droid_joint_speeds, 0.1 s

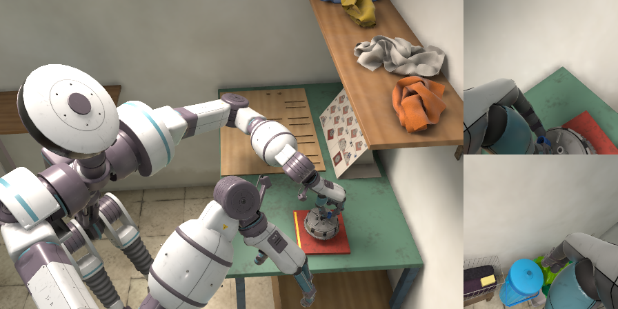R joints 108 14 -58 105 52 -114 70, 687 100 458, 0 1 -100, 100 0 0, 119, tips 21 -14 152, 30 130 154, 6 130 155. L joints 5 66 16 122 33 -81 64, 559 579 124, 2 3 -100, -75 -66 -4, 2, tips 23 -43 153, 25 -74 155, 9 -55 79. Torso joints 474. Base. Camera 959 -336 1351, -50 52 -69, 75 66 -4

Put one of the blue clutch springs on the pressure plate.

[0.00, 0.00, 0.00, 0.00, 0.00, 0.00, 0.00, 0.00, 0.000, 0.000, 0.000, 0.000, 0.000, 0.000, 0.000, 0.000, 0.000, -0.02, -0.01, 0.00, 0.00, -0.02, 0.01, 0.00, 1.00, 0.000, 0.000, 0.000, 0.000, 0.000, 0.000, 0.000, 0.000, 0.000, 0.000, 0.000, 0.000, 0.00]
